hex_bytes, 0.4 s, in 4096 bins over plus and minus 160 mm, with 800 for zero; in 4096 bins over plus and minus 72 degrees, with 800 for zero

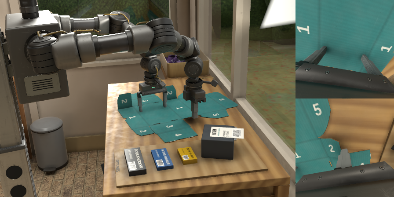R 161 651 1404, 1 100 -1, 34 -2 -94, 0. L -14 682 1587, 0 100 1, -94 0 -34, 110. Base. Camera 697, -2 37 93, 100 6 0

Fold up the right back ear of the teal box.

80C5537318E78047F9FF2800800800800800800009800800800
